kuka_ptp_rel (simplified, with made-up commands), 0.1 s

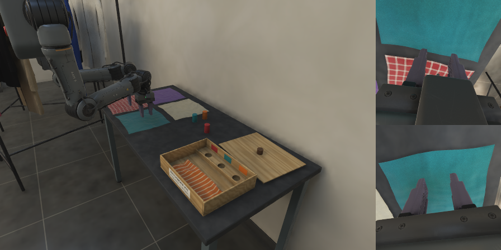R joints 1 0 -24 100 1 -100 -68, 404 -86 842, 0 0 -100, -100 -1 0, 40. L joints 1 2 -26 101 10 -100 -73, 402 97 843, 0 0 -100, -100 -2 0, 40. Torso joints 513. Base. Camera -23 -1171 1402, 48 73 -48, 84 -54 1

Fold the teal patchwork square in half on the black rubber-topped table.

R: PTP_REL {A1 -0.18, A2 0.04, A3 0.03, A4 -1.15, A5 -0.08, A6 1.34, A7 0.04}
L: PTP_REL {A1 -0.27, A2 -0.18, A3 0.15, A4 -1.31, A5 -0.13, A6 1.50, A7 -0.06}
